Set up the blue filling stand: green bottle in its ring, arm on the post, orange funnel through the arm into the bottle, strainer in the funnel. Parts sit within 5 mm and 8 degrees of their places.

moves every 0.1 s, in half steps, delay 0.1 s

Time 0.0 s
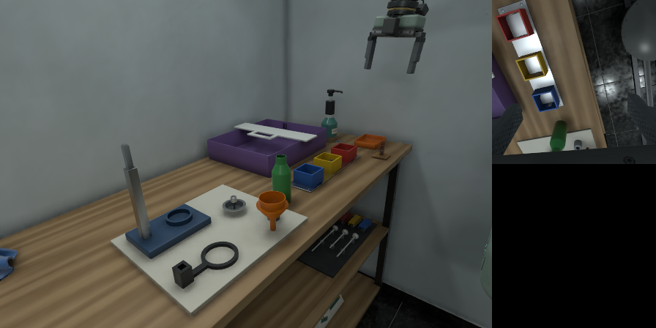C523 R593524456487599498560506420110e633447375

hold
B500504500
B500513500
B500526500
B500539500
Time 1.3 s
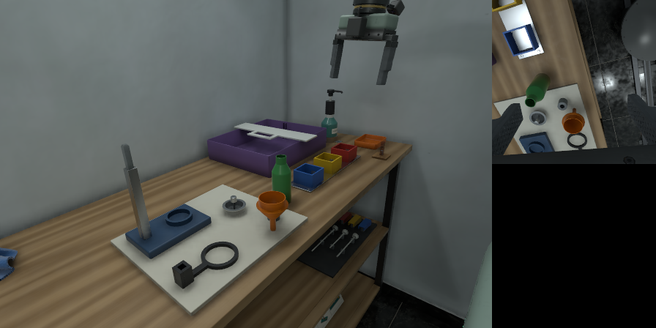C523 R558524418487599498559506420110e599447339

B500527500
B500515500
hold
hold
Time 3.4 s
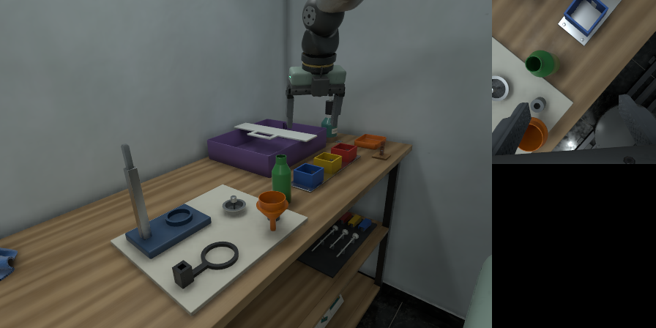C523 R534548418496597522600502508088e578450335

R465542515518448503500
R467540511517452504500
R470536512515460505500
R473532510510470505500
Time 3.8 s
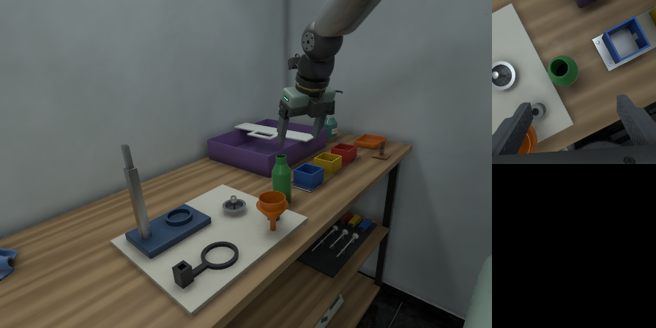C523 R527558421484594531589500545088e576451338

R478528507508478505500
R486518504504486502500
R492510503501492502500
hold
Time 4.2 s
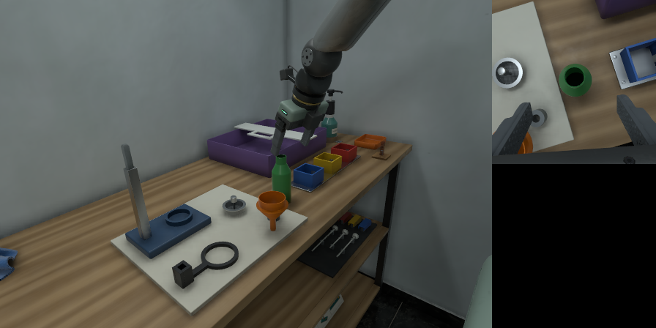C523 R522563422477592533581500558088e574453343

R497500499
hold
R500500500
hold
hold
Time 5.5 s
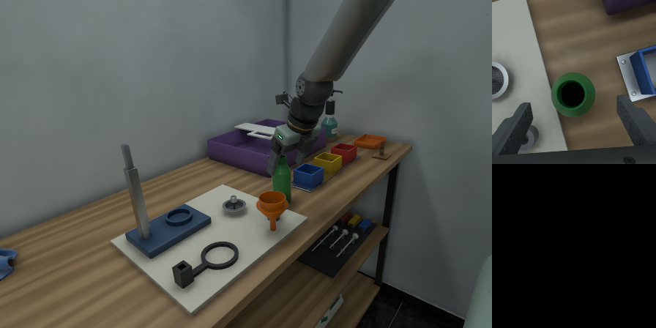C523 R520579427476592532581500559088e568459354

R488544515
R490532511
R495520508
R499510506
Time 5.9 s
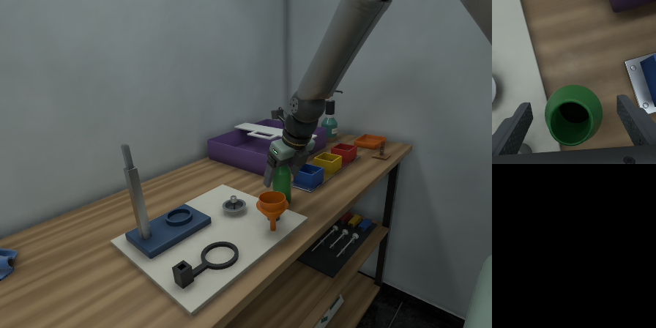C523 R517588431476592532581500559088e563465362

hold
R500500500
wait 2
R499500498500500500474
hold
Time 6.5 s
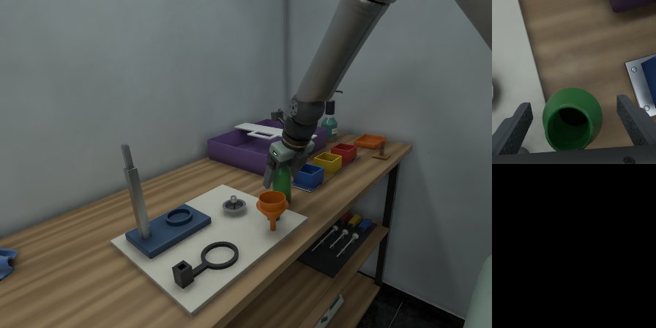C523 R517589431476592532581500559088e563466363

hold
hold
R500500500500500500483
hold
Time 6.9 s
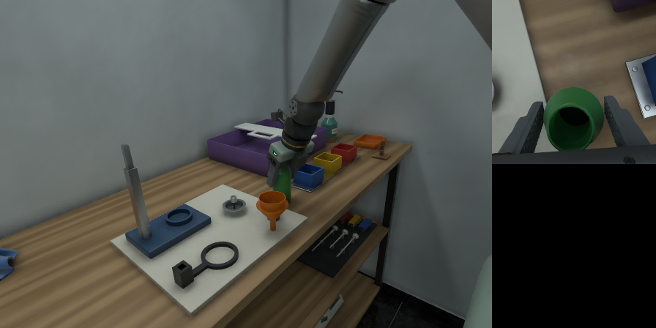C523 R517589431476592532581500559062e563466363

hold
hold
R500494500500500500494
R500484500
R491466496500498500500
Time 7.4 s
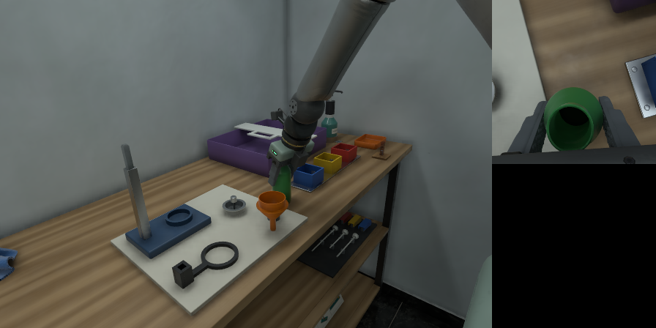C523 R517588431476592532581500559051e563466362

R473448491500494500500
R451442478500490500500
R429448469500488500500
R414456464500484500500
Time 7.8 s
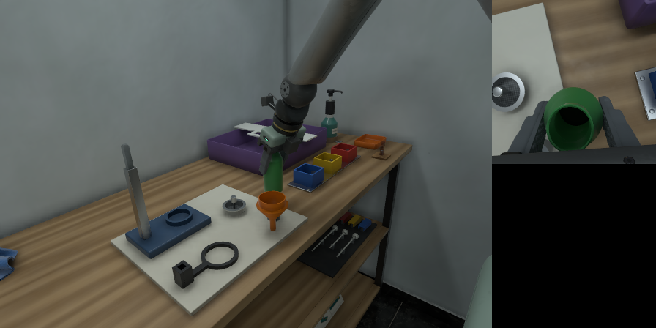C523 R509577428474591531578500563051e563462356

R405466460500482500500
R404474459500482500500
R404480459500482500500
R404484459500480500500
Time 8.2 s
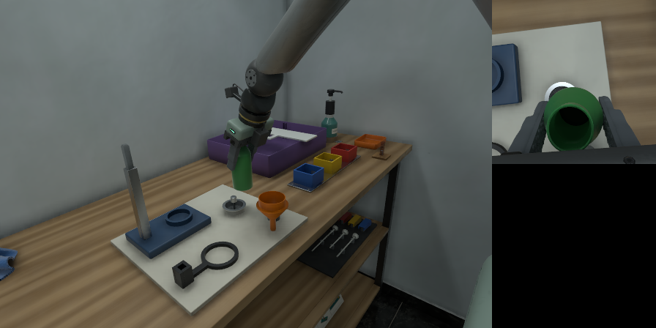C523 R488570419471592527569500573051e557462351

R402488460500480500500
R404492459500482500500
R405496460501484502500
R414504464501486502500
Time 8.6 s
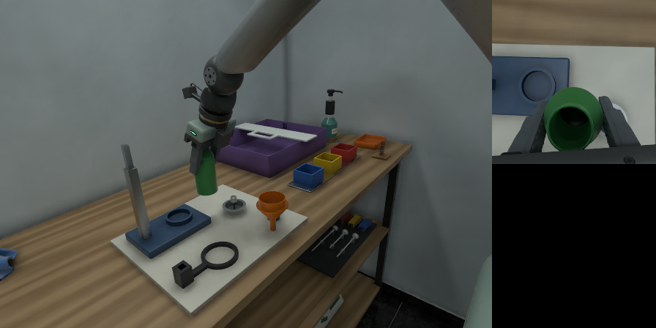C523 R467567410468592523557500582051e549467349

R426516468500488500500
R446522477500492500500
R468526487500496500500
R486524492
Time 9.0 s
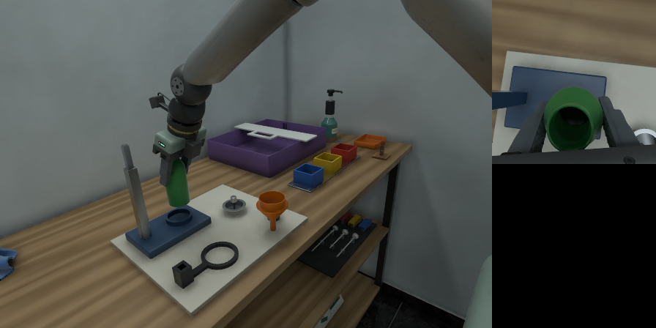C523 R452571403466592521551500586051e540473349

R496516498
R500508500
R501504502500498500500
hold
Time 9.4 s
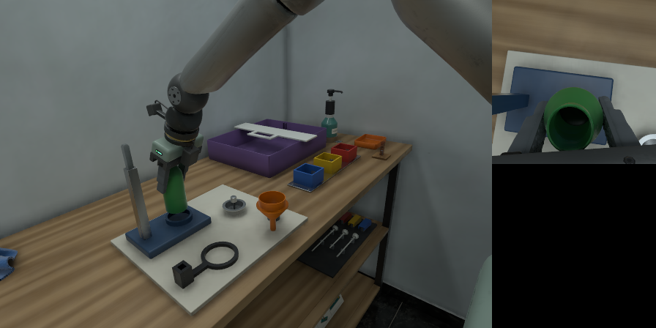C523 R451574403466592520551500586051e538475349

hold
hold
R502508499
R502518499
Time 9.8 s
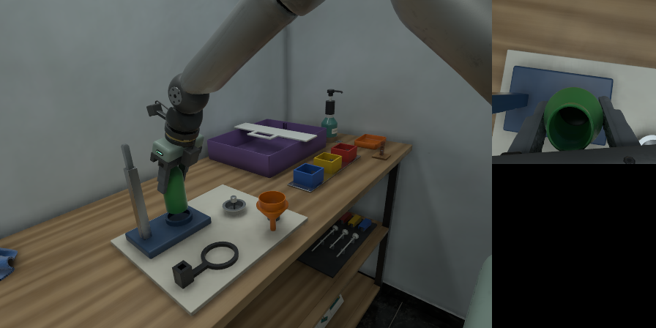C523 R451575403466592520550500587051e538476349

R500522500
R500520500
R500516500
R500516500
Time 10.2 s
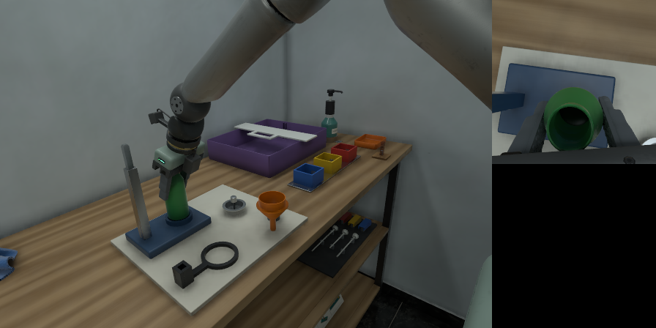C523 R452579403466592520550500587051e537477350

R500514500
R500508500
hold
hold
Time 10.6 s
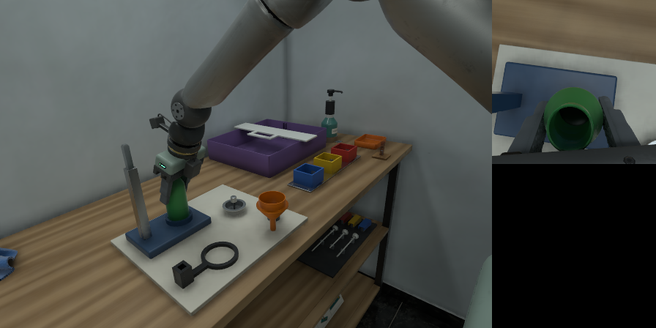C523 R452581403466592520550500587051e536478351

R499502498498500501523
hold
R500500500500500500500
hold
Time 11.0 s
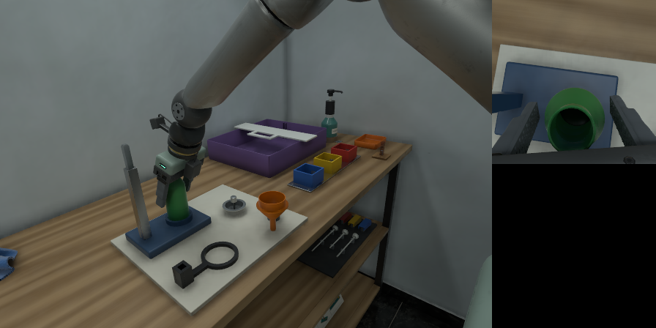C523 R451582403465592520550500587074e536478351

hold
hold
R505490497
R508476495
R514462492
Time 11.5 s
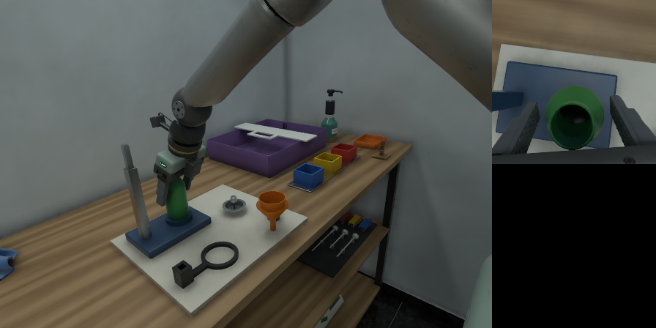C523 R452580402465592520550500587074e537478351

R519452486500500500497
R528450469500504500500
R533454447500506500495
R532476423500510500500
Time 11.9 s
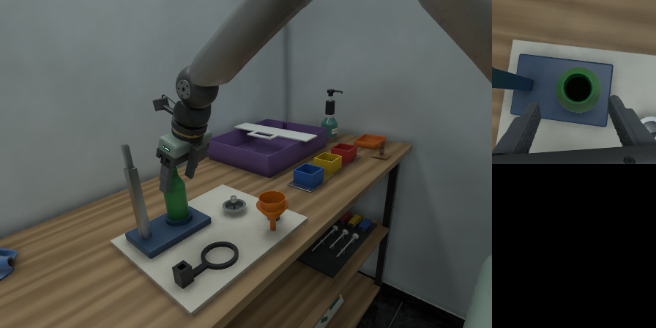C523 R457570397465592520552500586065e542470346

R532502407500512500494
R526522401502512499500
R524532405500514500494
R522538406500514500500
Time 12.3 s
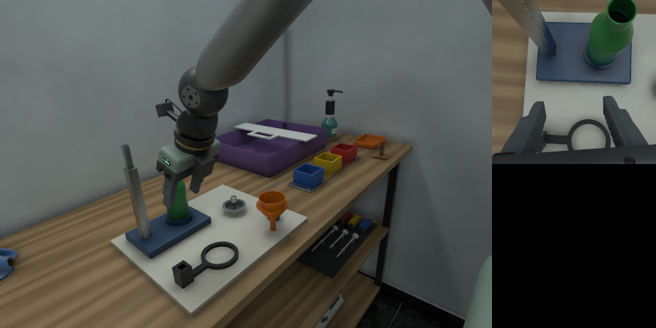C523 R464571377467591524559500581053e547463332

R520540410500512500500
R516538419500510500500
R512536436499508498500
R506532454499506498500
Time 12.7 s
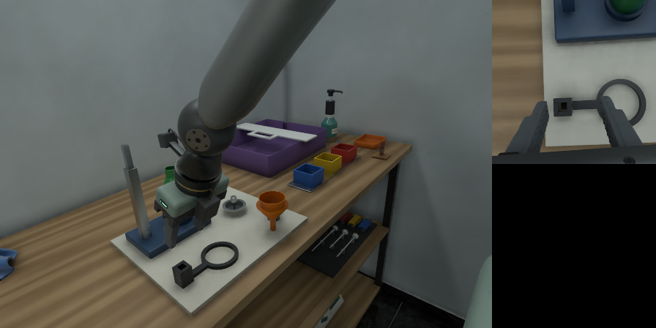C523 R468579358469591527566500575053e545462317

R503528470
R500520486
R500512496
hold
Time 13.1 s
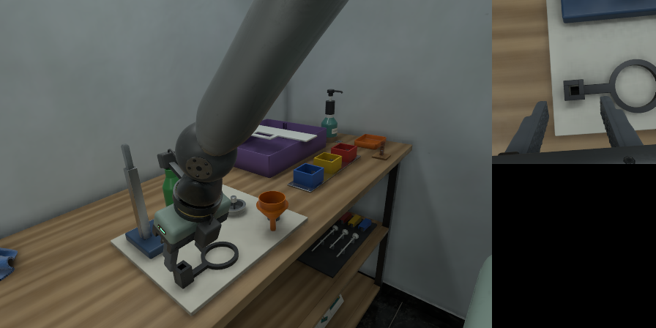C523 R468585352470591527567500574053e542465311

hold
hold
R496510505
R491522508
R487536513
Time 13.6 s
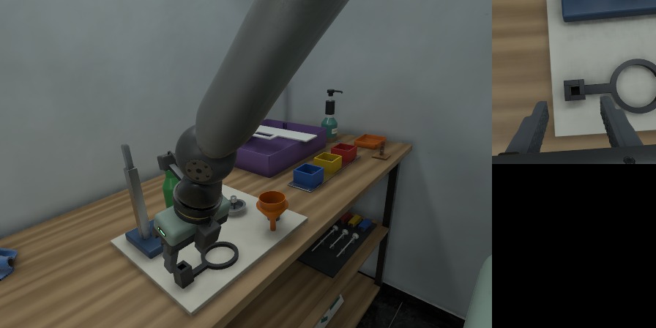C523 R468586353470592527567500574053e541466311

R485544514501502502500
R487544513
R490534511500500500500
R494520509
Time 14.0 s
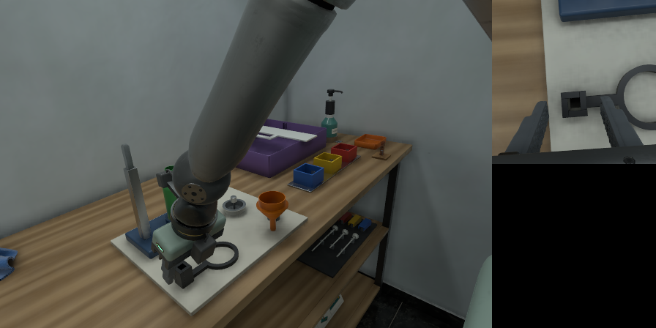C523 R465595355470591528568500573053e534471313

R495510503
hold
hold
hold
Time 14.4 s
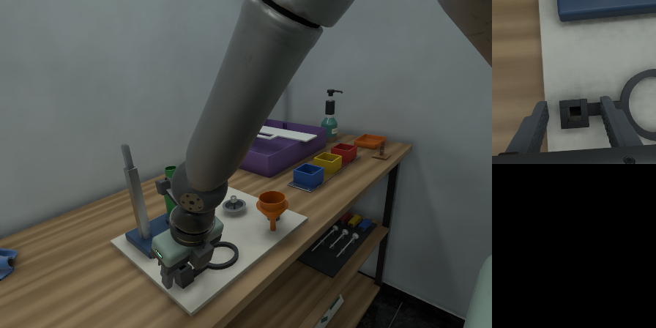C523 R464598356470591527568500574053e532474314

hold
hold
R500500500500500500460
hold
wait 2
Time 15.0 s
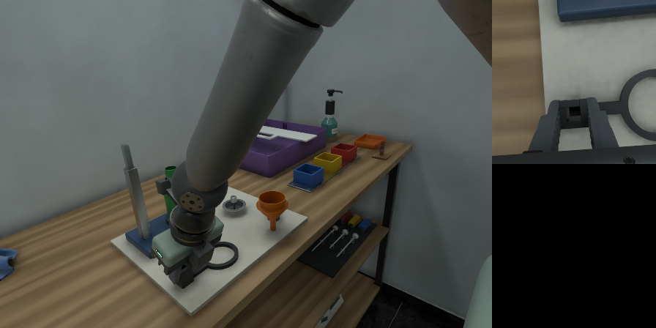C523 R464598356470591527568500574025e532473314

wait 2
R500494500
R500482500
R500460500
R498434501
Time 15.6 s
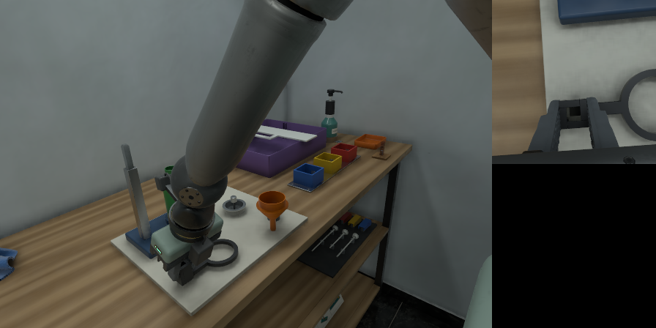C523 R464595357470591527568500574025e533472314

R498414504
R494400506
R490394511
R486394516
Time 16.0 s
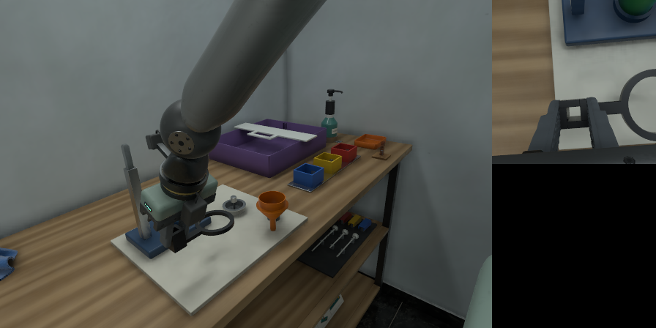C523 R463575358470591527568500574025e543464314

R480396522
R473400529e520488506
R464406537
R456416546
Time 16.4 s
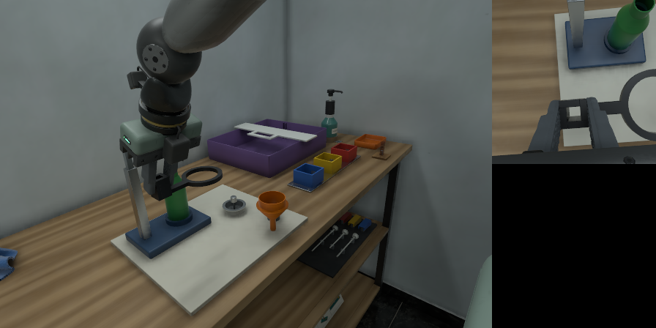C523 R458552363470591527568500574025e551459316

R449428558
R441442565
R440456566
R445468560
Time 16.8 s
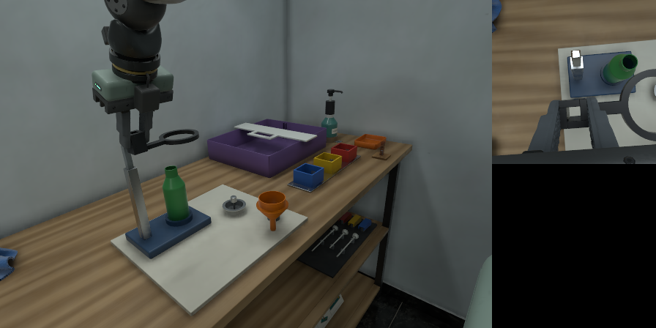C523 R446537376470592527568500574025e545463322

R457480548
R467494534
R479502523
R490506511
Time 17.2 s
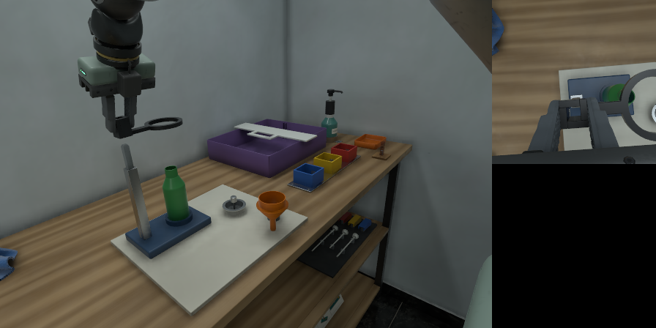C523 R437534386470591527568500574025e536470329

R498506501
hold
hold
R500500500
hold
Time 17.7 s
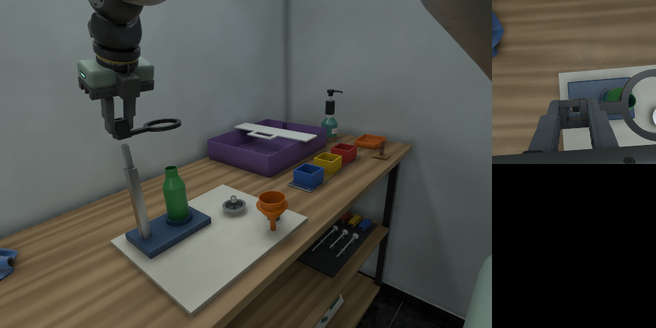C523 R437535386470591527568500574025e535472330

R500506500
R501512502
R500518500
R502520499
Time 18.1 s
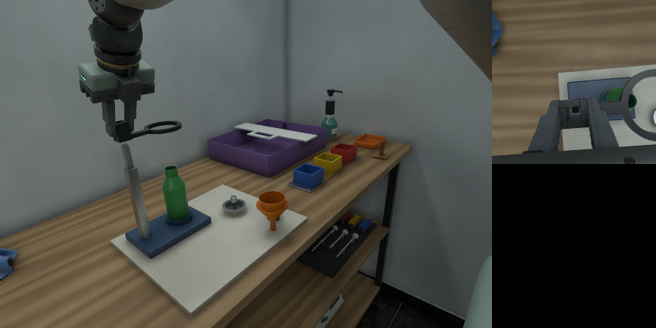C523 R437536386470591527568500574025e535472330

R502520499
R500518500
R500522500
R500526500
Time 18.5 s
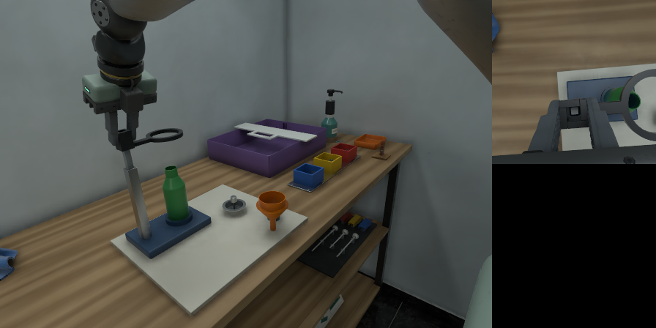C523 R437541386470591527568500574025e534472330

R500528500
R500530500
R500528500
R500524500
